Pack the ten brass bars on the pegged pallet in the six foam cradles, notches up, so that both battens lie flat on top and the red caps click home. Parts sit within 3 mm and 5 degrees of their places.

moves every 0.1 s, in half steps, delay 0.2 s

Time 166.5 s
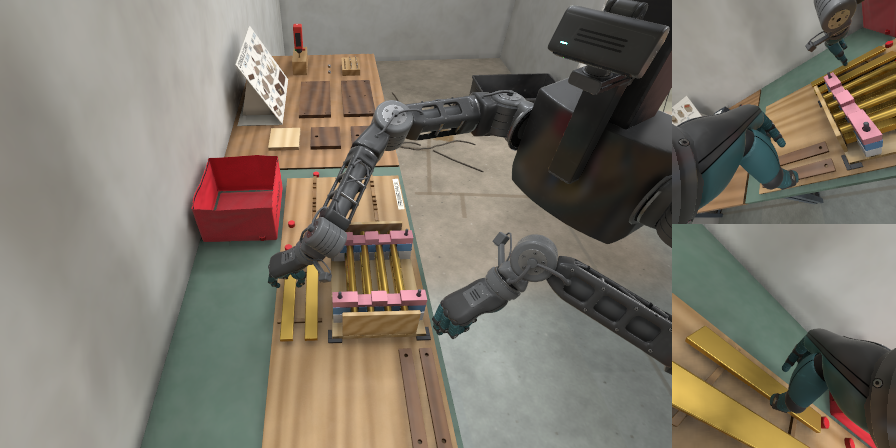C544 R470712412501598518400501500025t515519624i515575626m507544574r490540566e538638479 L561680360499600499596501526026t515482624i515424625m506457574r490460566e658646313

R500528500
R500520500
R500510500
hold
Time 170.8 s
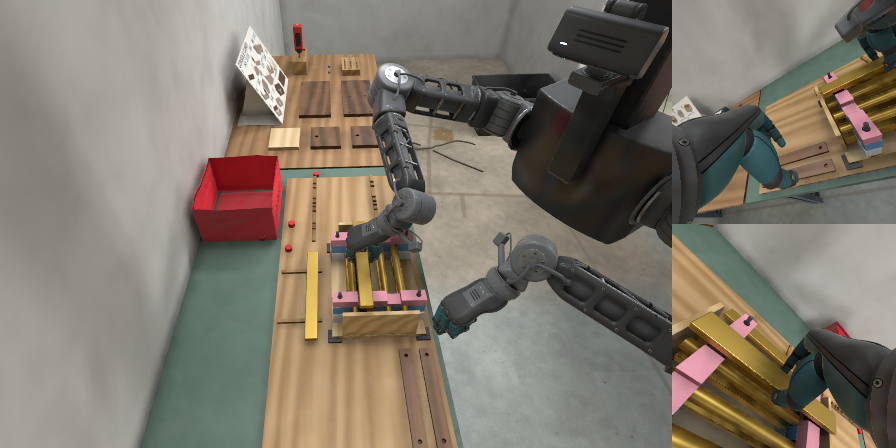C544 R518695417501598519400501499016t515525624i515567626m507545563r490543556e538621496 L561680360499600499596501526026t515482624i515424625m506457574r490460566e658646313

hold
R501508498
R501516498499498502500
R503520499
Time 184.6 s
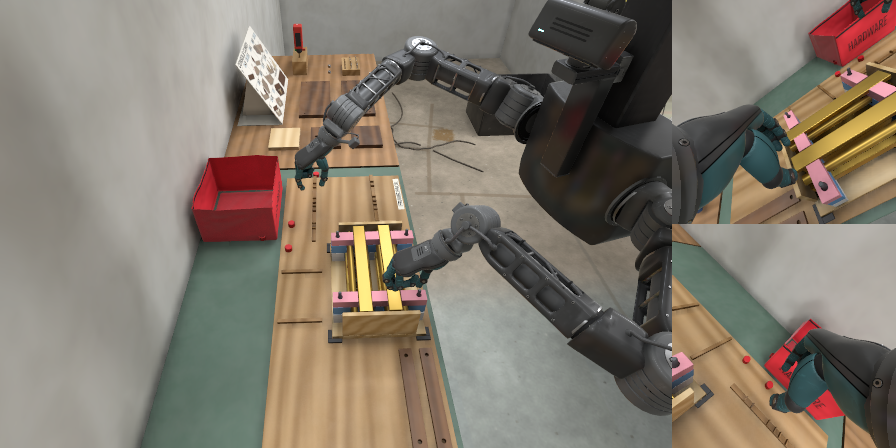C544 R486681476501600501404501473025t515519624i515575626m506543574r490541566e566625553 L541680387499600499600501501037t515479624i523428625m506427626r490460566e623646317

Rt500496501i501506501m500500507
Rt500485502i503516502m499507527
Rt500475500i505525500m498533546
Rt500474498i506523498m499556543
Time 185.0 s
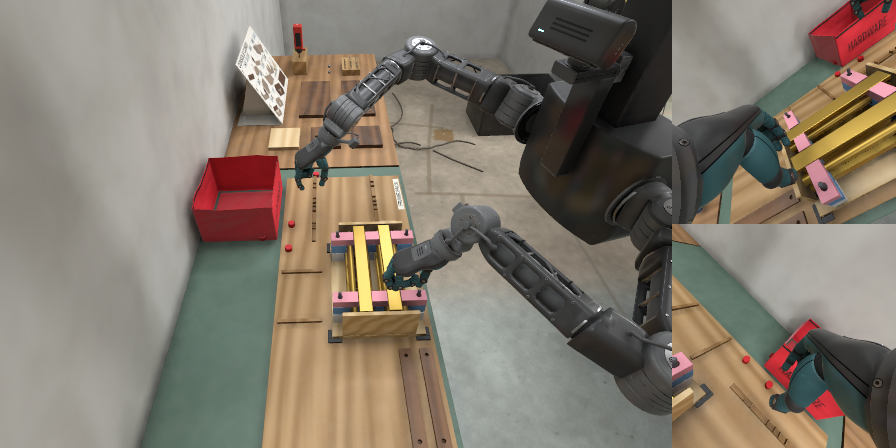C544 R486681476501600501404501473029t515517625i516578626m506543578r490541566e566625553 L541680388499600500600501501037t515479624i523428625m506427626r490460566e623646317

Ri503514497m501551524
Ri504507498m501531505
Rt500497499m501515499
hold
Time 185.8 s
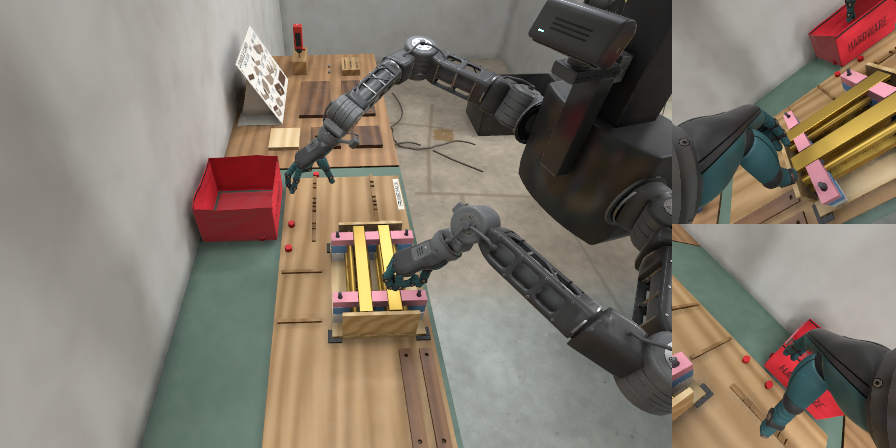C544 R486681476501600501404501473096t515488623i524606624m506606625r490541566e566625553 L541680388499600500600501501037t515479624i523428625m506427626r490460566e623646317

R470544465500476500500t500514501i500487500m500487500 L503542430
R463554456500470500500t500512500i500490500m500488500 L505554414
R457562454500468500500t500514500i500488500m500488500 L505560408
R457564454499468502500t500513500i500488500m500488500 L503560407
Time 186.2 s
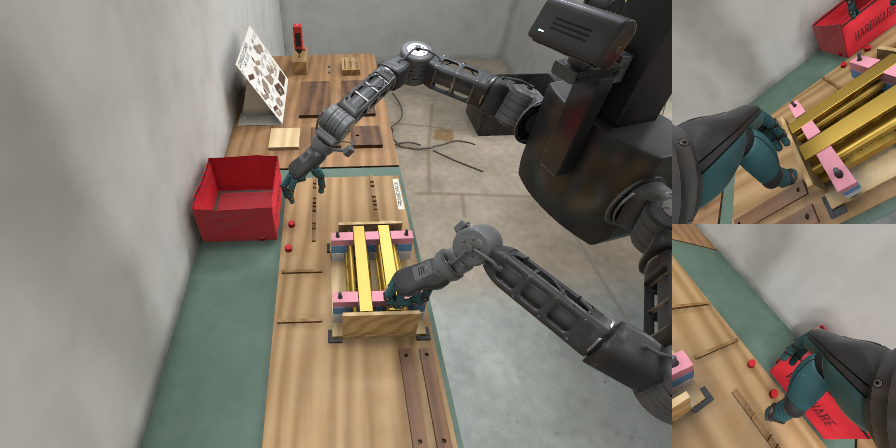C544 R481688471501600501408501460073t515504624i524592625m506592625r490541566e563628549 L541687377499600500600501501037t515479624i523428625m506427626r490460566e630648314

R457562456499468502500t500511500i500489500m500488500 L503560407
R459562457499468502500t500509500i500488500m500488500 L505560408e552504487
R462562460499470502500t500500499i500499500m500499500 L505560412e542498490
R470556467499476502500t500506499i499496499m500498499r500500498 L504558422502498501500
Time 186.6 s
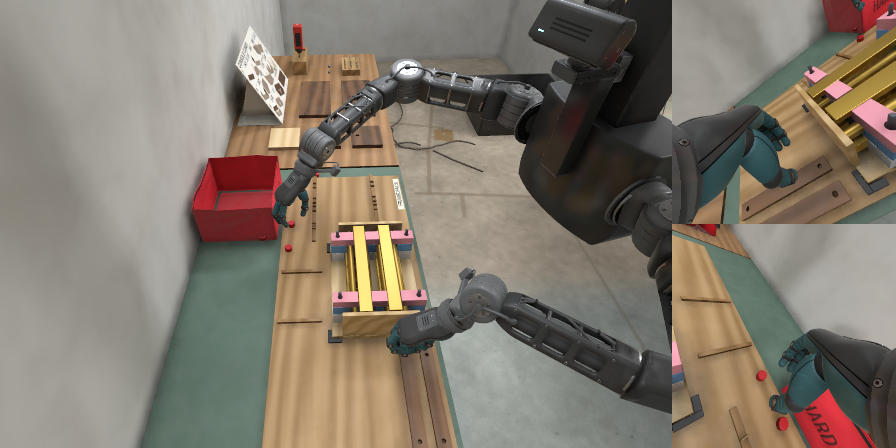C544 R472700462501600501419501442046t515517625i524579625m506579625r490541566e556636538 L542699359499600500600501501037t515479624i523428625m506427626r490460566e643651309

R482540480500486500500t500499500i500498500m500499500r500499500 L502544449
R490520492t500504500i500495500m500495500r500500499 L500528477
R496508500t501507499i500494499m500495499r500500497 L500514494
Rt500501500i500499500m501500500r500500501
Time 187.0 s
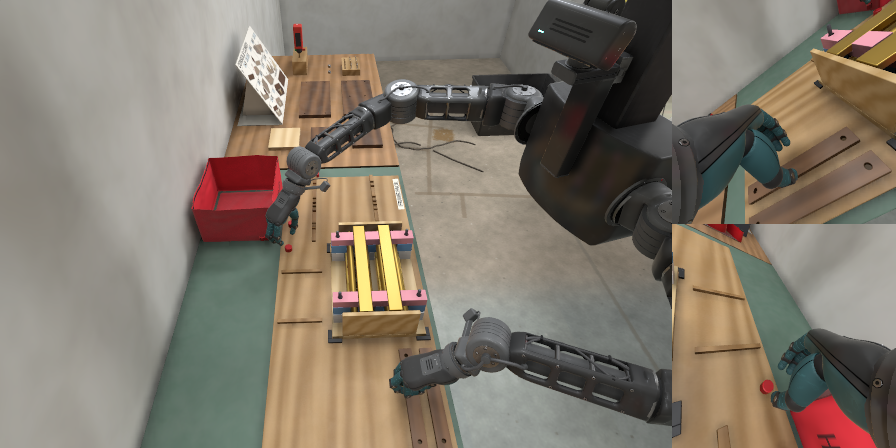C544 R466712455501600501430501429036t515523624i523573625m506574625r490540565e552646526 L542710343499600500600501502037t515479624i523428625m506427626r490460566e650652308

Rt500504500i500498500m500499500r501500500 L500500500
Rt500499501i500501501m500501501r500500502
R500500500t500504500i500497500m500497500r500500499 L499502502
Rt500497500i500501500m500499500r500500501 L499512502
L500524500
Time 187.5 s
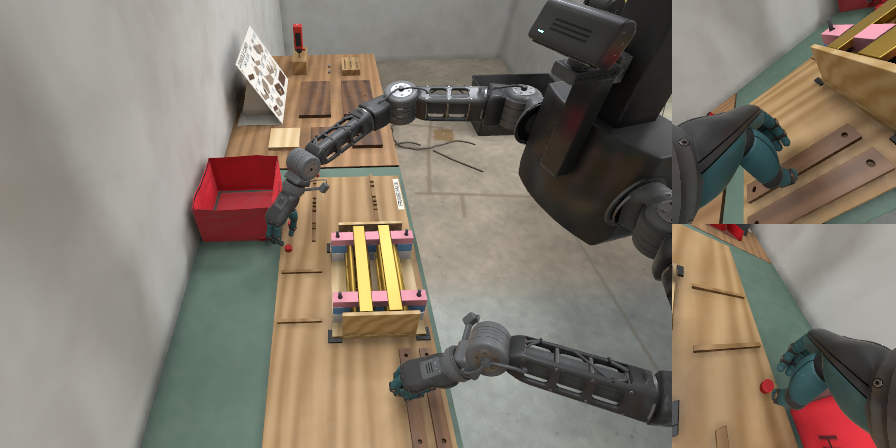C544 R465713455500600501430501428028t515526624i524569625m506571625r490540565e552646525 L542712342499600500600501502037t515479624i523428625m506427626r490460566e651652308

L500530500
L500530500
L498526499
L500518500
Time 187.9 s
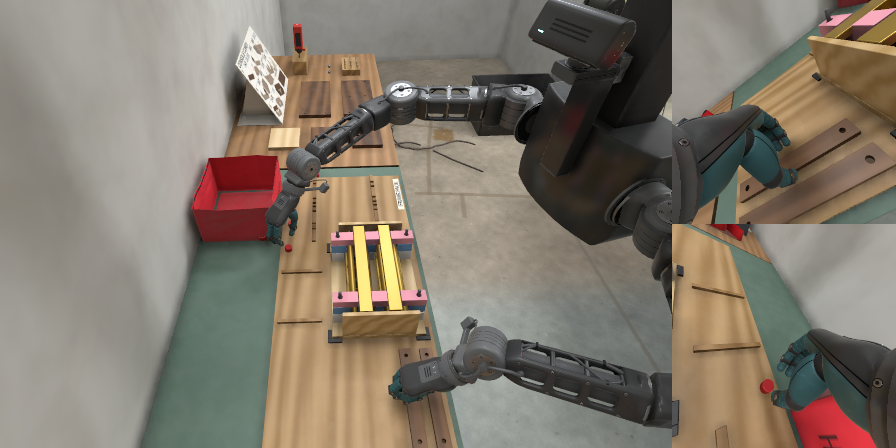C544 R465713455500600501430501428030t515524624i524569625m506569625r490540566e552646525 L542716342499600500600501502037t515479624i523428625m506427626r490460566e650654308

L501510498498502499500
hold
hold
hold
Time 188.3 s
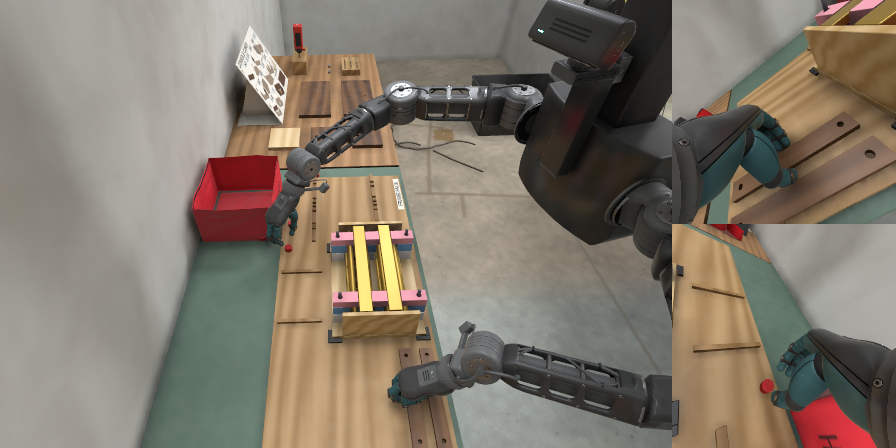C544 R465713455500600501430501428031t515524624i524570625m506569625r490540566e552646525 L542721342499600500600501501036t515479624i523428625m506427626r490460566e650655308

Lt500495500i500504500m500506500
hold
Li500504500m500506500
Lt500496500i500505500m500506500
Lt500501500m500501499
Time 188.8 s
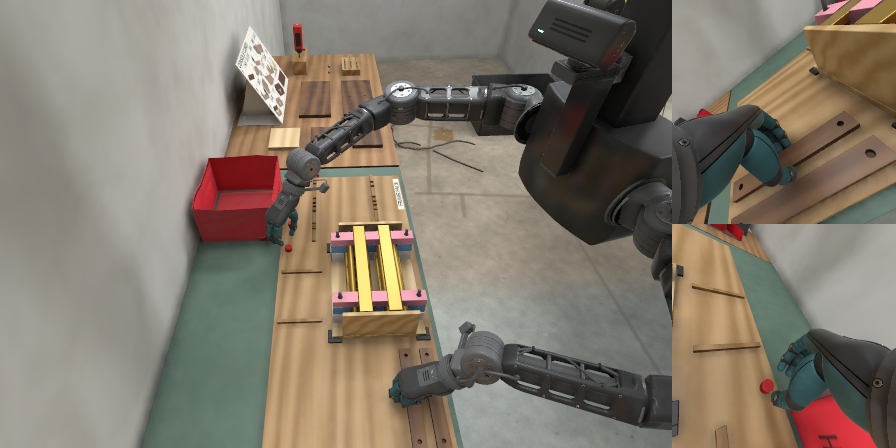C544 R465713455500600501430501428031t515524624i524570625m506569625r490540566e552646525 L542721342499600500600501501029t515475624i523431625m506432626r490460566e649655308

Li500502500m500500499
Lt501493498m500504498r500500499
Lt501485497i500504499m500507498r500500497
Lt502481495i499507498m499509497
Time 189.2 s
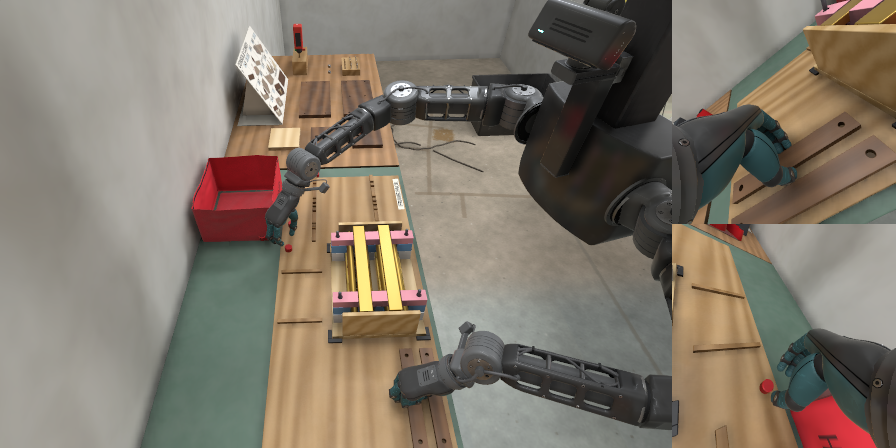C544 R465713455500600501430501428031t515524624i524570625m506569625r490540566e552646525 L542721342499600500600501501029t515477624i523434626m507433625r490460566e649655308

Lm499509497r500500497
Li499508498m499510497r500500497
L500492500r500500497
L500480500t501483496r500500497
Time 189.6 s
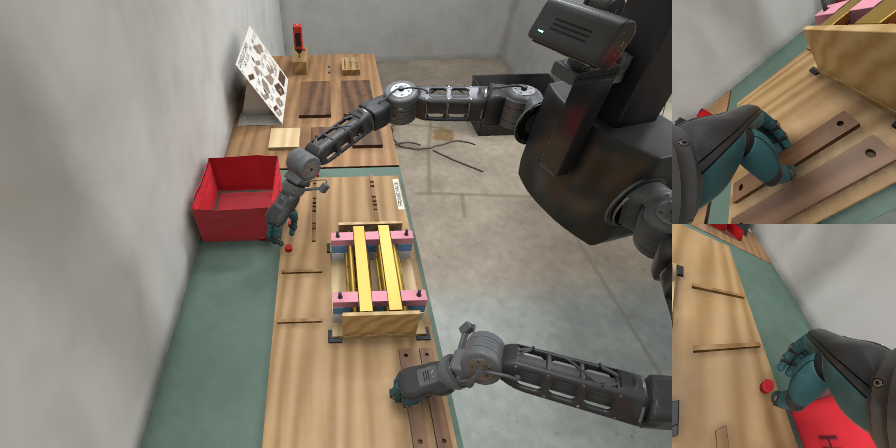C544 R465713455500600501430501428031t515524624i524570625m506569625r490540566e552646525 L542721342499600500600501501025t515474624i523434625m506434625r490460563e650655308

L500454500
L499426502500502500500r500499497
L499406504500512500500
L497404507500526500500
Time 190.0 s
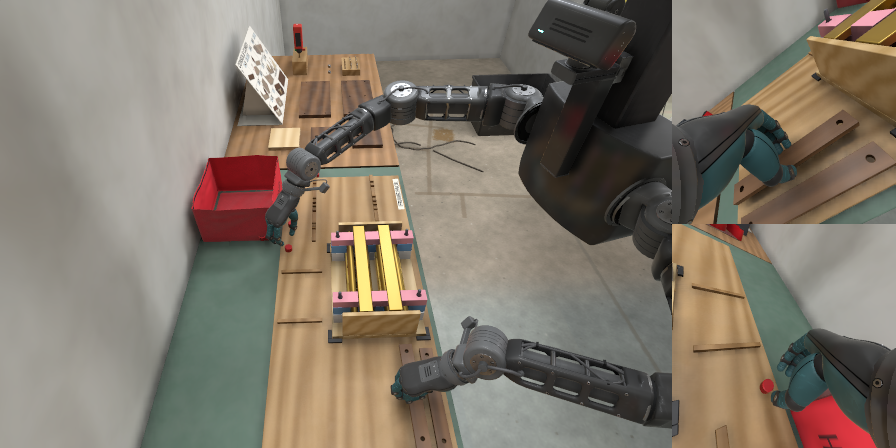C544 R465713455500600501430501428031t515524624i524570625m506569625r490540566e552646525 L542714342499600500600501501025t515474624i523434625m506435625r490460560e650654308

L495408519500534500500r500499498
L492416538502538501500e485476501
L491430559502538501500
L487450574500538500500r500499499
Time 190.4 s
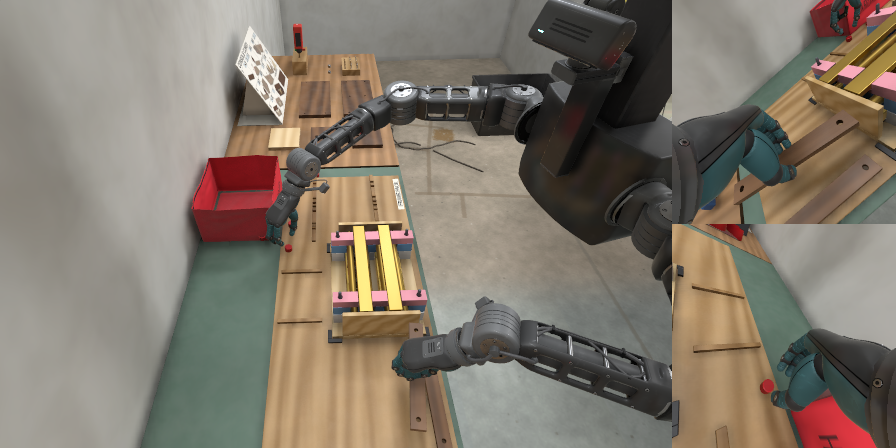C544 R465713455500600501430501428031t515524624i524570625m506569625r490540566e552646525 L542693345499600499598501481025t515474624i523434625m506435625r490458557e651649307

L485470586501538498500
L482486594501538498500
L483498596500538500500
L484502594500536500500e440504522
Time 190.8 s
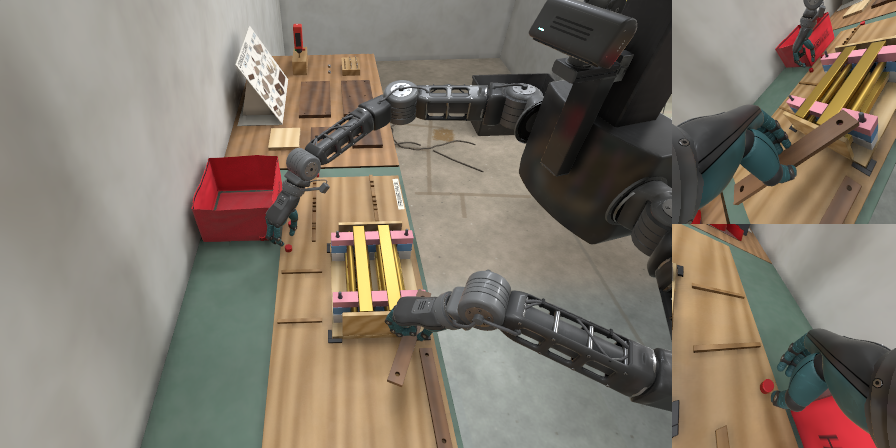C544 R465713455500600501430501429031t515524624i524570625m506569625r490540566e552646525 L539684362499600500589501454025t515474624i523434625m506435625r490457556e642647309

L484502594502536501500e439502526
L484500594502538501500
L484502594500538500500
L483502596500538500500
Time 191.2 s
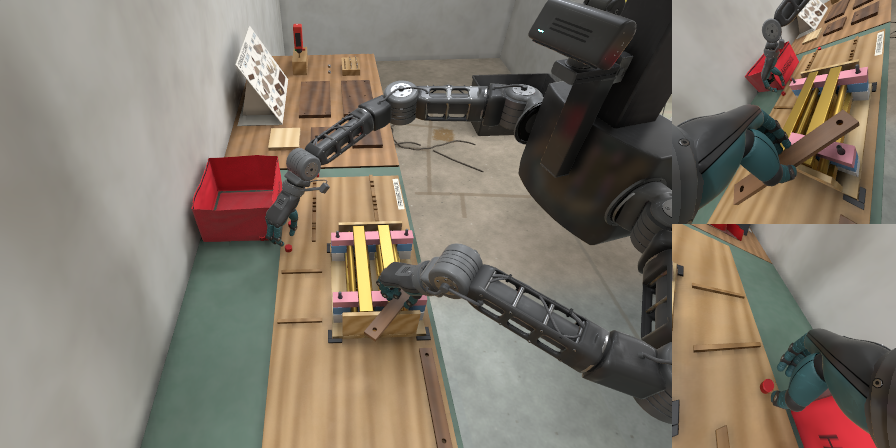C544 R465713455500600501430501428031t515524624i524570625m506569625r490540566e552646525 L536684383499600500572501431025t515474624i523434625m506435625r490457556e628648315

L486502595500538500500
L486502595500538500500
L484504594500536500500e435500559
L484504594502536501500
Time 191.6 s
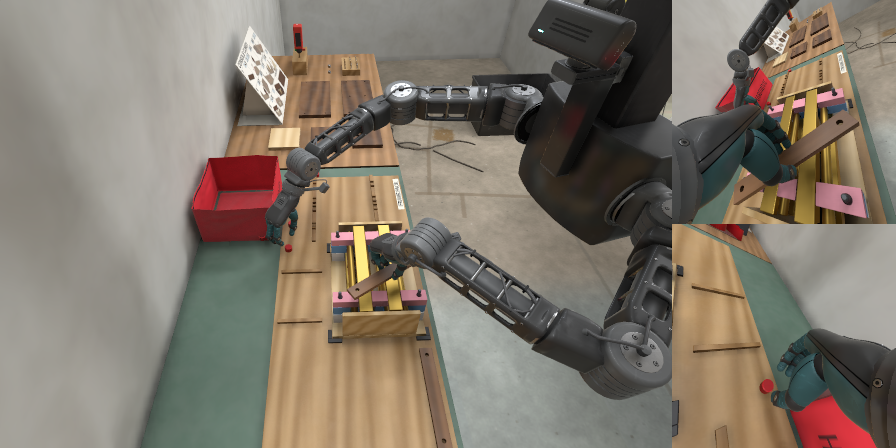C544 R465713455500600501430501428031t515524624i524570625m506569625r490540566e552646525 L533685401499600500553500415025t515474624i523434625m506435625r490457556e614650324

L484502594502538501500
L484502594500538500500
L484506594500536500500t500483495
L485510591500534500500
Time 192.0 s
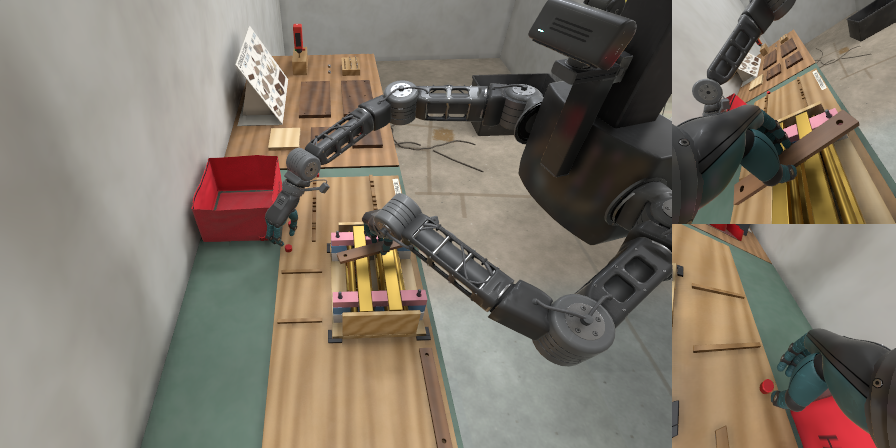C544 R465713455500600501430501428031t515524624i524570625m506569625r490540566e552646525 L529685424500600501523501403025t515474624i523434625m506435625r490457556e600651339

L488514570500526500500e468498567
L493514540
L496510516
hold
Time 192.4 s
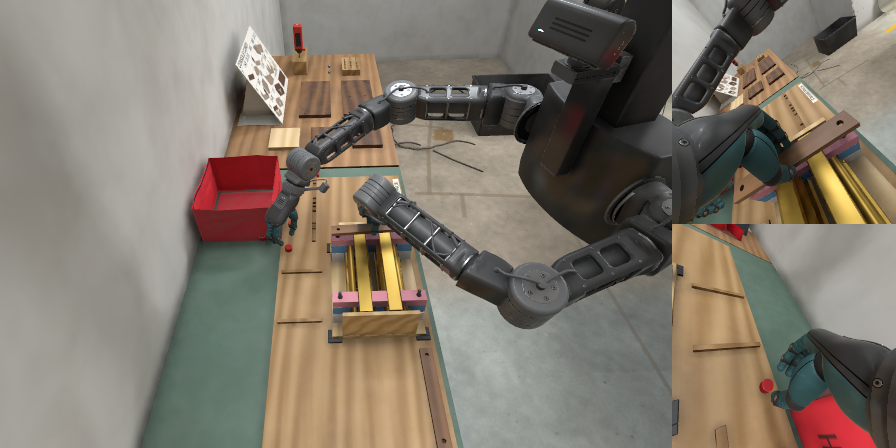C544 R465713455500600501430501429031t515524624i524570625m506569625r490540566e552646525 L527688441500600500501500400025t515474624i523434625m506434626r490457556e590652357

hold
L500500500
hold
L500502500
